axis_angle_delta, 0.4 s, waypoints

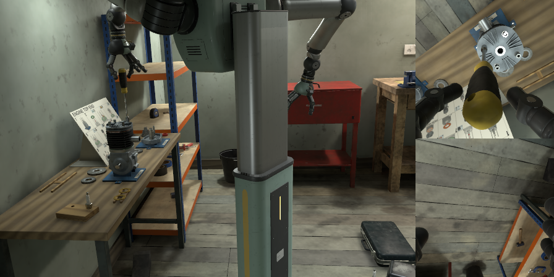R 94 -635 202, 26 5 -96, 62 76 21, 117, tips 0 -68 145, 23 67 147, 0 67 147, -23 67 147. L 545 44 437, 1 0 -100, 9 100 0, 44, tips 0 32 145, 23 -101 131, 0 -30 147, -23 -100 132. Base. Camera -784 1033 596, 64 -72 -27, -76 -65 -5

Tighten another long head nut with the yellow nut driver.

right position: 0.0 0.1 0.0; gripper: 11.8; thumb: 0.0 -0.1 0.0; index: 0.0 -0.1 0.0; middle: 0.0 0.0 0.0; ring: 0.0 -0.1 0.0
left position: 0.1 0.0 0.0; rotation: -0.46 0.00 -0.89 0.1; gripper: 3.4; thumb: 0.0 -0.5 0.0; index: 0.0 -0.2 -0.2; middle: 0.0 0.6 0.0; ring: 0.0 -0.3 -0.3
base: 0.0 0.0 -0.1
